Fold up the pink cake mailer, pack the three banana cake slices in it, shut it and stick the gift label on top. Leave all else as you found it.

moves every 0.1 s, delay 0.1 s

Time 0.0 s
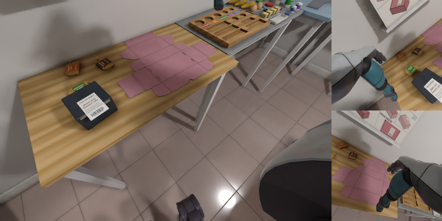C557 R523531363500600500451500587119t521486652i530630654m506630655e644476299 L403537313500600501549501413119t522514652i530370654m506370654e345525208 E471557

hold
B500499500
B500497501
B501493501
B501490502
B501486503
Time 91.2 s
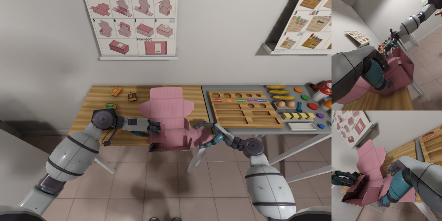C552 R545668338408539494493500600100t521497654i530618655m506618655e598649201 L480659338544589514411545494046t521475653i530409654m506408655e380639235 E500552

hold
Li499509499
R500501500500500500500
R500501501 Lm501502499
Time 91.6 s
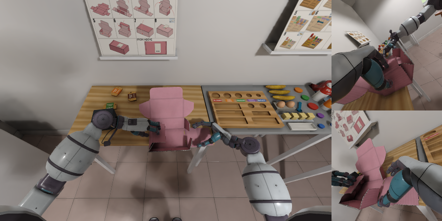C552 R544669339408539494493499600100t521497654i530618655m506618655e596649203 L480659338544589514411545494046t521475653i529409654m505409655e380639236 E500552

Rt500499500i500503499
Rt500489498i500514495m500508498
Rt498475492i500523490m500518493 Li500509499
Rt500469485i500530483m500528486 Lm500501500
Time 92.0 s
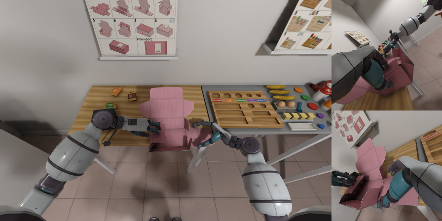C552 R544669339408539494493499600114t521490652i530627652m506623653e596649203 L480659337544589514411545494046t521475653i529409655m506409654e380639235 E500552

Rt503472482i500527482m500527484
Rt500482484m500523484 Li501509499
Rt500492491i500509493m500513491
Rt499497495m500507495
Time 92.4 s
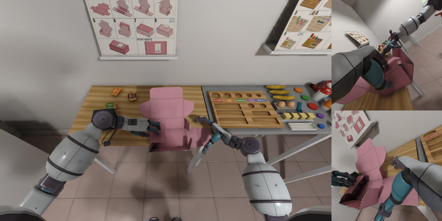C552 R545669339408539494493499600119t522457633i530657633m506656634e597649203 L480659337544589514411545494046t521475653i530409655m506409654e380638235 E500552

Rt500499498
L500508500
R494503502
R483508505500501501500
R473512508
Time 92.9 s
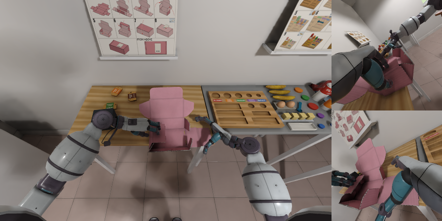C552 R544669339408539494493499600119t521456630i530660631m506660631e596650203 L480659338544589514411545494045t521475653i530410655m506410654e380639235 E500552

R470513508500501501500e478509507 Lm500500501
R471510506e479508505
R473506502
R474502500500500500500 Lm500499501
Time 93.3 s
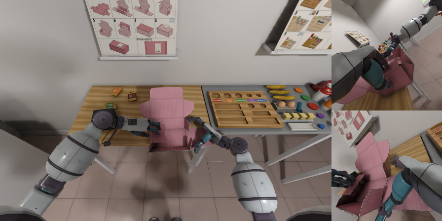C552 R533673342408538495494499600119t521456630i530660631m506660631e588653205 L481659337544589514411545494045t521475653i530410655m506410654e381639235 E500552

R476501500
R480501500
R489501500 Li500508499
Li500505499m500500499
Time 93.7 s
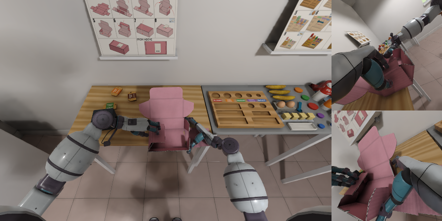C552 R524674342408538494493499600119t520455629i530660631m506660631e584654206 L480659338544589514411545494044t521475653i530413654m506409655e380638235 E500552

Rt502501501 Li500504499
Rt503501501 Li500503500
Rt502505504i500496504m500496504 Li501502500
R497501499t502507507i500492507m500493507 Li501502501
R498500499t502511511i500489509m500490509 Li501501501
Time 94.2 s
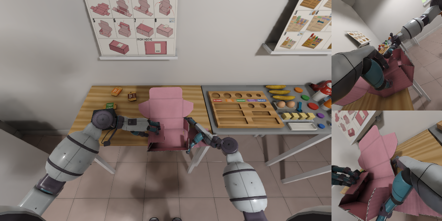C552 R523674341408538493492499600119t520455629i530659632m506660632e584654206 L480659337544589514411545494044t521475653i529413654m506409654e380638235 E500552

R498499499500503499500t502513511i500489509m500489509
R498497499500504499500i500501499m500489509 L499506500i501500500
R498496499500504499500t503513509m500489508 L496502500500499502500
R499495499500504499500t504516511m500489508 L493498499500498502500i501500500
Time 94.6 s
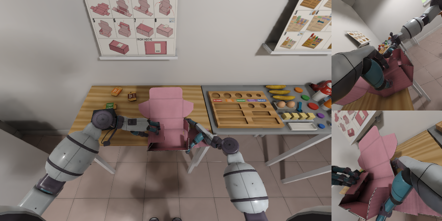C552 R523673341408538494493500600119t518458634i529653638m506647644e585654205 L480659337544589514411545494044t521475653i530412654m506409654e380638235 E500552

R501495499500504498500t504506506m500495503 L492494499i500499500
R502496498500504498500t502495496i501498501m500500499 L491493499501499501500i500499501
R502496498t501497497i500495503m500498499 L490496499i500499501
R502497499500502499500t500501499 L491500499i500499500
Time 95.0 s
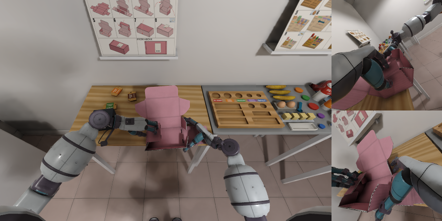C552 R524671340408540498498500600119t521468642i530655636m506639650e584653202 L477657337542589515410544492045t521475653i530411655m506409654e378637234 E500552

Ri500496502 Li499500500
Rt500501501i500499501 L498502500i499500500
R500503500t501502501i500498502m500498501
Rt501503502i500497502m500497502 L500501500
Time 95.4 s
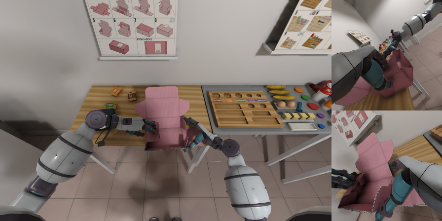C552 R524670340409541500500499600119t520468641i529650638m506637649e584653201 L475656337542589515410544492046t521475653i530409655m506409654e376636233 E500552

Rt501505503i500496503m500497502
Rt500506503i500495503m500496502 Li500501499
Rt500507503i500495503m500496502
Rt500508503i500494503m500495502
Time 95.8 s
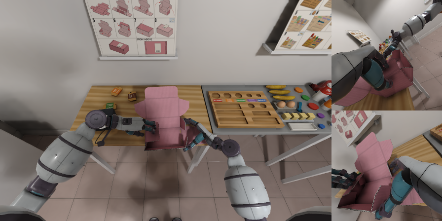C552 R524670340409541500500499600119t521472644i529647641m506634652e584653201 L475656337542589515410544492046t521475653i529409655m506409654e376636233 E500552

Rt501507503i500495504m500495502
Rt501508503i500494504m500494502
Rt500508503i500494504m500494502
Rt500509503i500493503m500492502
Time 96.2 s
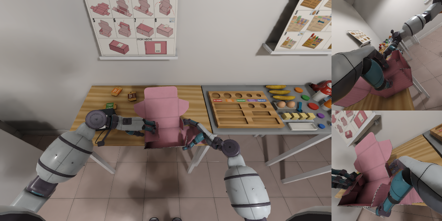C552 R524670340409541500500499600119t522478646i529642645m505632654e584653201 L475656337542589515410544492046t521475653i530410654m506409654e376636233 E500552

R499501498t499510503i500493503m500492501 Li501500500
R499500497t500510503i500493503m501500498
Rt500509503i500494503m501494500
Rt500508503i501494503m500493501
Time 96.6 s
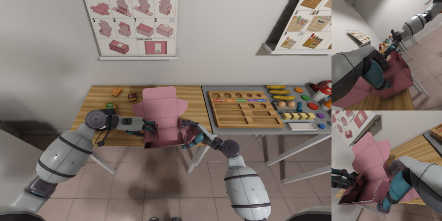C552 R524670340409541500500500600119t521488650i529634649m505625654e584653200 L475656337542589515410544492046t522475653i530410654m506409654e376636233 E500552

Rt501503501i501496502m500494501 Li500500501
Rt501497500i501500501 Lt500498500
Rt501494499i500502500 Lt500495500i499502500m500502500
Rt500494499m500514497
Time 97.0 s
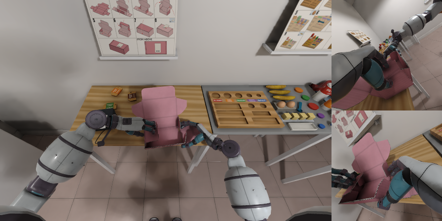C552 R524670339409541500500499600111t521493652i530630651m506619655e584653200 L475656337542589515410544492046t522475653i530409655m506409654e376636233 E500552

R502501500t500491498i500506498m500518495
R505501499t499480493i500514492m500526488 Lt500498500m500501500
R508502501t500472484i500521485m500527481 L500503500500498500500
R510503504t501476483i500522483m500518485 L499505500500496501500
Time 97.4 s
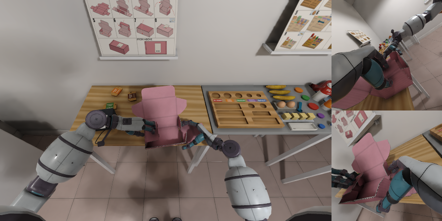C552 R525670339409541500500499600119t521480649i530638648m506639649e584653200 L475657337542589515410544492042t522473653i529410655m506411654e376636233 E500552

R509503507501497500500t500487488i500514488m500510491 L498507499500495501500t500499500
R506503509501492501500t500495493i500507494m500505496 L498507500500495500500
R503504510501489501500t499498496m500504497 L498508500500495500500
R503505511502489500500i500501499m500502498 L498508500500495500500
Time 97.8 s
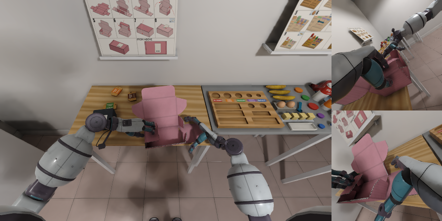C552 R528672342409540496495498600119t522456632i530659632m506658633e588653205 L474658337541590518411543487042t522472653i529410655m506411654e376636230 E500552

R503505511502489500500 L498506500
R502504511502489501500
R502504512501489501500 Lt500503500i501499500m500499500
R502504512501489500500
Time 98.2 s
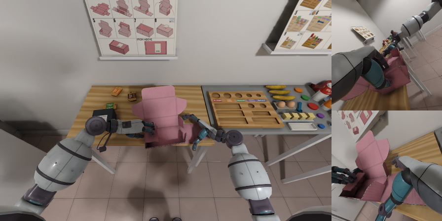C552 R529673345410540483479496598119t521455630i530660631m506660631e592653217 L473660337541589520412544483042t522472653i529410655m506410654e377637227 E500552

R502502510501492500500 Lt500502500
hold
Lm500501500
hold
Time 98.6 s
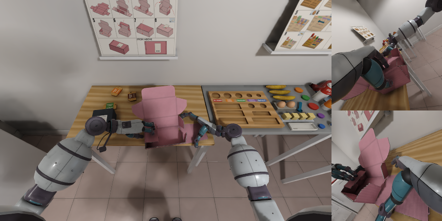C552 R530674348412540473468494595119t521455630i530660631m506660631e594652226 L473660336541589520412544483046t521475653i530409655m506408654e377637226 E500552

R499500500
R492501500 Li499500500m500502500
R483501498
R476501497
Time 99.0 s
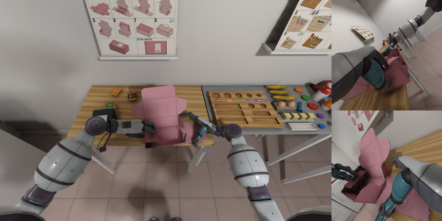C552 R529674348412540473469494595119t521455630i530660631m506660631e594652226 L473660337541589520412544483046t521475653i530409654m506408654e377637226 E500552

R475501497 Li500501500
R476501494500504500500
R478501490499510500500
R485500490499510500500
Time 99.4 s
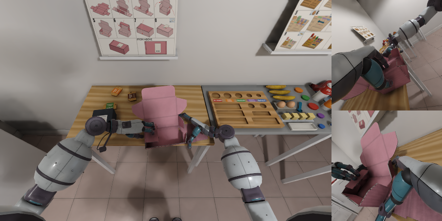C552 R519675347412540475470494595119t521455630i530660631m506660631e589654224 L473660336541589520412544483046t521475653i530409654m506408654e377637226 E500552

R493499494 Lm500502501
hold
Rt501501501
Rt502501501i501499500
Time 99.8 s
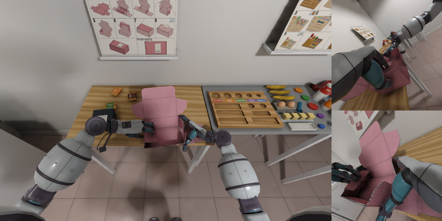C552 R515675344410540482479495598119t520455629i529660630m506660631e586655217 L473660337541589520412544483045t521475653i530410654m506410655e377637227 E500552

L500502500
Ri501499501m500500501
R500499500m500496504
R501498500t501500500m500492507
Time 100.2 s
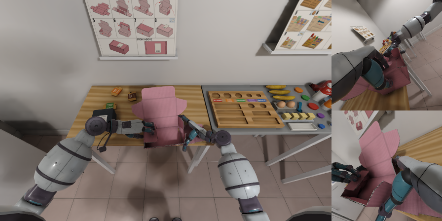C552 R515675344410539482478495598119t521455630i530659631m506660631e586655217 L473660337540589520412544483045t521475653i530410654m506409655e377637226 E500552

R502497500499501499500m500490509 Li501500501m500501500
R502496501m500489509e499500499
R503496501i500500499m500489509 L498497500m499501499
R503497501499500500500m500489508 L494489501
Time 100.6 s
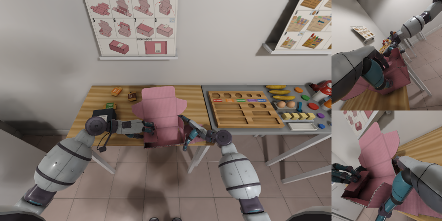C552 R516674344410540482479496598119t521455630i530659631m506649641e586655216 L473660337540589520412544483045t521475653i530410655m506409655e377637226 E500552

R503497502m500490507 L490488501
R503496502499501499500t500506504i500496503m500501498 L489493500i499499499
R503497501499501499500t500501500i500500501m500503498 L492499498m501499500
R502497500t500504502i500498503m500497502 L496500499
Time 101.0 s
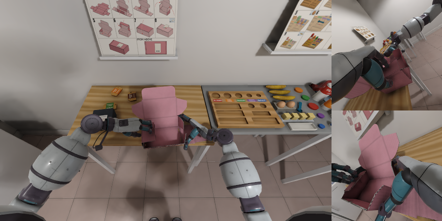C552 R517672345410540482480497598119t521456630i530658631m506638649e587654217 L470657337540589520412543483045t522475653i530409655m505411654e374635226 E500552

R502497499499500499500t500504505i500495505m500497503 Li500501500
Rt500508508i500491508m500496503 L500501501i500502500
R501499498t500510509i500495505m500497502
R500500498499500500500t500511508i500503498
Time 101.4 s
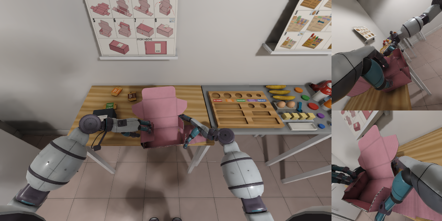C552 R518671345411541482480499598119t521463637i530653637m506638650e588654217 L469656336540589520412544483046t522475653i530408655m506410654e373634226 E500552

Rt500508506i500499500m500499500
Rt500499499i500495503m500499500 Li500501500
Ri500493505m500497501
Rt500501500i500494504m500496501
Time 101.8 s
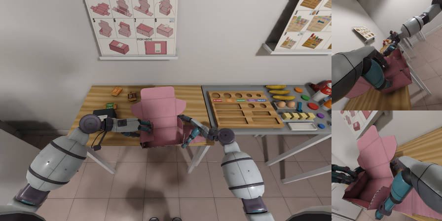C552 R518671344411541482480500598119t521471644i530652638m506635651e589654217 L469657337540589520412543483045t522475653i529409655m506410654e374634226 E500552

Rt500504502i500495503m500496501 Li501501500
Rt500506502i500494503m500496501
Rt501506502i500494504m500496502
Rt500506502i500494504m500495502 L499500498
